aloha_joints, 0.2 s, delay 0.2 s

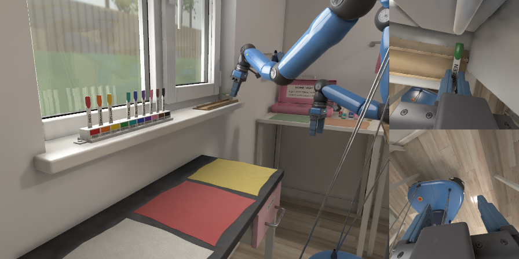R joints 10 -15 126 3 -111 -12, 333 -248 845, 1 5 -100, 6 -100 -5, 87. L joints -26 48 66 -13 -101 39, 687 -27 1024, 30 9 -95, 29 -96 0, 11. Torso joints 686. Base. Camera -218 1093 1163, 71 -66 -23, -68 -73 0
[-0.453, 0.846, 1.156, -0.219, -1.756, 0.676, 0.12, 0.171, -0.254, 2.191, 0.054, -1.938, -0.212, 0.93, 0.686, 0.000, 0.000, 0.000]

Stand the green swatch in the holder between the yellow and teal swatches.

[-0.470, 0.643, 1.577, -0.356, -1.822, 0.600, 0.09, 0.171, -0.255, 2.193, 0.054, -1.938, -0.212, 0.93, 0.686, 0.000, 0.000, 0.000]
